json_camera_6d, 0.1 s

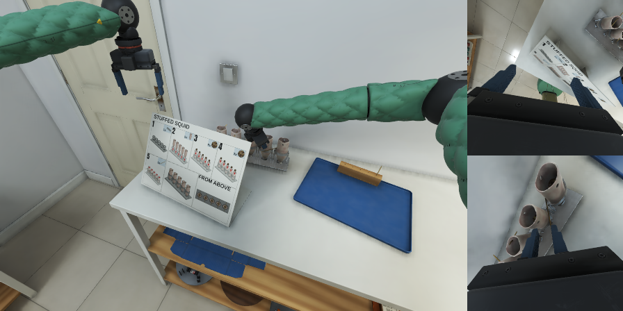R 122 -52 869, 36 38 85, 39 77 -51, 25. L -298 -212 672, 0 77 63, 100 0 0, 110. Base. Camera 636, 0 -77 -63
{"right": {"position": [0.122, -0.052, 0.869], "rotation": [0.847, -0.516, -0.129, 0.391, 0.769, -0.506], "gripper": 0.025}, "left": {"position": [-0.298, -0.212, 0.672], "rotation": [0.001, -0.632, 0.775, 1.000, 0.002, 0.001], "gripper": 0.110}, "base": [0.000, 0.000, 0.000]}

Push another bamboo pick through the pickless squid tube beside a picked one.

{"right": {"position": [0.123, -0.039, 0.879], "rotation": [0.850, -0.511, -0.130, 0.385, 0.770, -0.508], "gripper": 0.023}, "left": {"position": [-0.298, -0.212, 0.672], "rotation": [0.001, -0.633, 0.774, 1.000, 0.002, 0.001], "gripper": 0.110}, "base": [0.000, 0.000, 0.000]}
